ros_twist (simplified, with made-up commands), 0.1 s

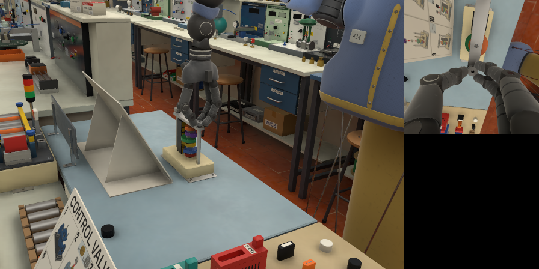R 670 -147 186, 0 0 -100, -100 -7 0, 11, tips 0 -18 176, 15 15 178, -15 15 178. Base. Camera 1208 801 567, -47 -80 -37, -87 49 3

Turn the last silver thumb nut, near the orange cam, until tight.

twist: {linear: {x: -0.005, y: -0.006, z: 0.002}, angular: {x: -0.04, y: 0.01, z: -1.86}}
gripper: {position: 0.000}
thumb: {thumb_x: 0.000, thumb_y: 0.000, thumb_z: 0.000}
index: {index_x: 0.000, index_y: 0.000, index_z: 0.000}
middle: {middle_x: 0.000, middle_y: 0.000, middle_z: 0.000}
cmd_vel: {linear: {x: 0.000, y: 0.000}, angular: {z: 0.00}}
